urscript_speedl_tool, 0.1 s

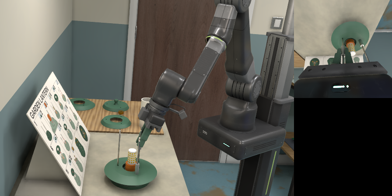R 25 538 1069, -35 94 -5, 16 1 -99, 12. Base. Camera 1478, 3 34 94, 100 -9 0

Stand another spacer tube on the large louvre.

speedl(in_tool([0.044, 0.003, 0.123, 0.00, 0.00, 0.00]), a=5)
rq_move(239)
set_base([0.000, 0.000, 0.00])
